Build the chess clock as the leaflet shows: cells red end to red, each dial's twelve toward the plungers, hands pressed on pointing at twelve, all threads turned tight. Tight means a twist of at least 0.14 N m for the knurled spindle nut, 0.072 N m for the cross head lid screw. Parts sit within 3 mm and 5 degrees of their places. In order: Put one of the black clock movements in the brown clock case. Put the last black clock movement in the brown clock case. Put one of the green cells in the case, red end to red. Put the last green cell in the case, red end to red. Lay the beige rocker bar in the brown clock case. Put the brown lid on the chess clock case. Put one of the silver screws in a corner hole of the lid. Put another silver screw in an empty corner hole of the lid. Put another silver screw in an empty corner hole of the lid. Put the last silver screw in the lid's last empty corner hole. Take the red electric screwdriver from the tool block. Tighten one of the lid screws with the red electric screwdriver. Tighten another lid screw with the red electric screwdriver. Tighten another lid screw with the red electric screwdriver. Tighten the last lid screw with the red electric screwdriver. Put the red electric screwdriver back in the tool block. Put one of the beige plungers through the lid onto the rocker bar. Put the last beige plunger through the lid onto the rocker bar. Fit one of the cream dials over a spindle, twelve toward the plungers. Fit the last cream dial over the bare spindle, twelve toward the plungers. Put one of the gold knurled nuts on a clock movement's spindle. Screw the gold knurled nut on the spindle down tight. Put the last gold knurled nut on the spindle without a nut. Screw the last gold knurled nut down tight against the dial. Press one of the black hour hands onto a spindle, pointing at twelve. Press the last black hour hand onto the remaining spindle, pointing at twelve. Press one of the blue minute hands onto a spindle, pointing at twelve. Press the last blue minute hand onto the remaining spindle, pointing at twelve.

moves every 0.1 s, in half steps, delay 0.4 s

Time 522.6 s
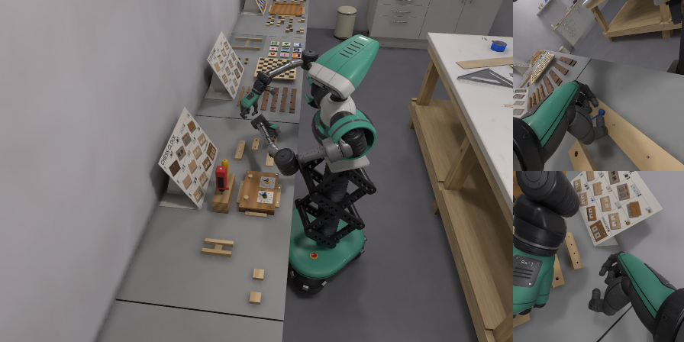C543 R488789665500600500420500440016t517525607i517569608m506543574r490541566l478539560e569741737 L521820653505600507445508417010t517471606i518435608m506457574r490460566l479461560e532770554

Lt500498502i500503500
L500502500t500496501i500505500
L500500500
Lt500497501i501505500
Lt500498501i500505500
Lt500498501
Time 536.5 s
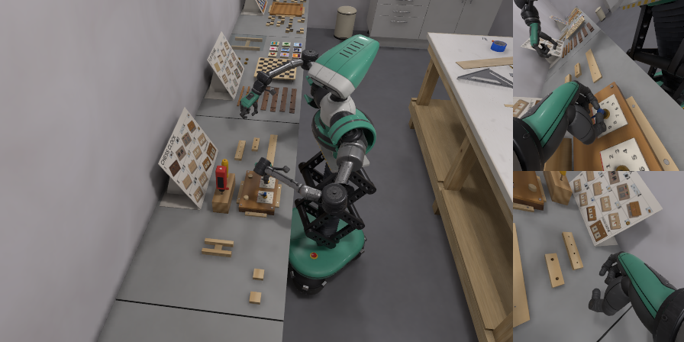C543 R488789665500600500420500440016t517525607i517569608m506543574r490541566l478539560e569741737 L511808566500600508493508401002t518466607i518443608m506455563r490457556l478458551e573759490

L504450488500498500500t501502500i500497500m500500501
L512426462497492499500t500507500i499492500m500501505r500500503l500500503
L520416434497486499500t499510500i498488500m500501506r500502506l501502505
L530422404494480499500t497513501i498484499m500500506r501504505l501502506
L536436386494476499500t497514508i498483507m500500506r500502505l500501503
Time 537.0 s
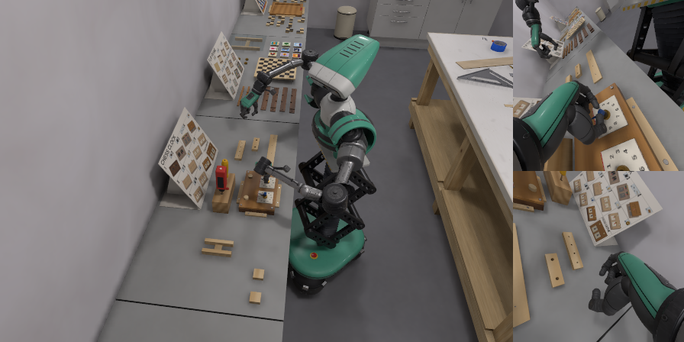C543 R488789665500600500420500440016t517525607i517569608m506543574r490541566l478539560e569741737 L511805565500600508493508401006t517469607i518440608m506455563r490457556l478458551e574757489

L539452375493474500500t498515514i498483516m500501505r500501503l500500502
L538468371493474497500t500511513i499489514l500500502
L539482375493478497500r500500502
L533492386496484498500m500500501
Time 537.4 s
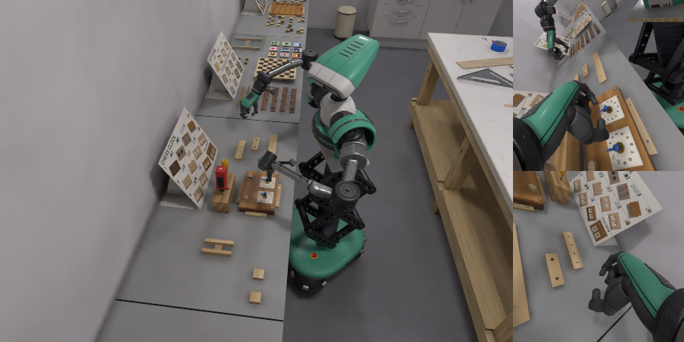C543 R488789665500600500420500440016t517525607i517569608m506543574r490541566l478539560e569741737 L515789550499600505505505400026t516481608i516425608m506456570r490460562l479460556e589748483

L526502412t500501501l500501501
L516508441499496498500t500502500r500500501
L508508471
Lt500501500l501500500
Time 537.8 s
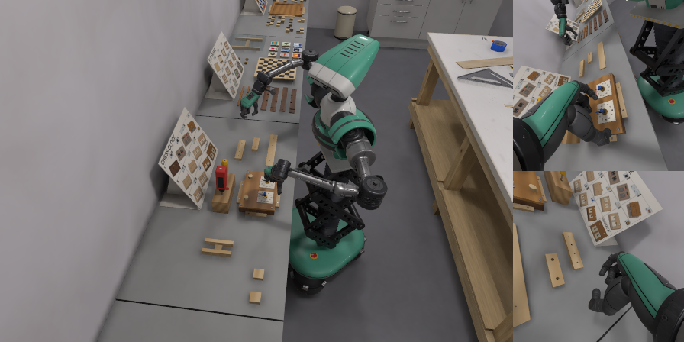C543 R488789665500600500420500440016t517525607i517569608m506543574r490541566l478539560e569741737 L523783524499600501521501402046t515494623i515410624m506457574r490460565l478460559e608740483

L500500500
hold
hold
hold
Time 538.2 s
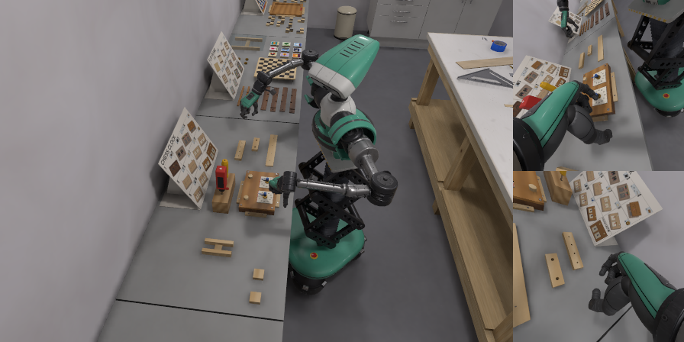C543 R488789665500600500420500440016t517525607i517569608m506543574r490541566l478539560e569741737 L526784513500600500524500403047t515496623i515411624m506457574r490460566l478461560e611738483

hold
hold
hold
hold
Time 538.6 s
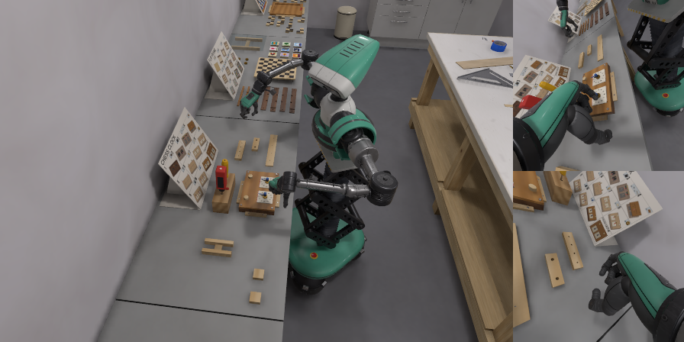C543 R488789665500600500420500440016t517525607i517569608m506543574r490541566l478539560e569741737 L526784513500600500524500403047t515496623i515411624m506457574r490460566l479461559e611738483

hold
hold
hold
hold
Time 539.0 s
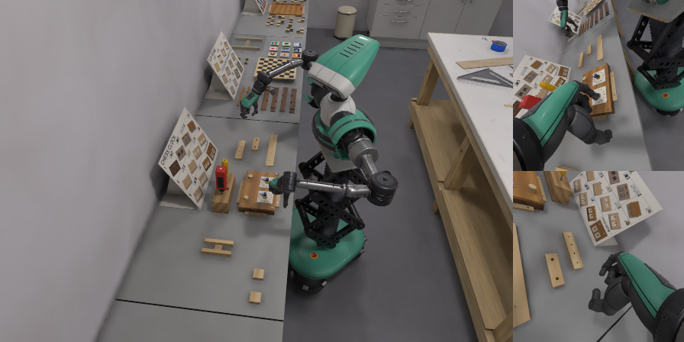C543 R488789665500600500420500440016t517525607i517569608m506543574r490541566l478539560e569741737 L526784513500600500524500403047t515496623i515411624m506457574r490460566l479461559e611738483

done
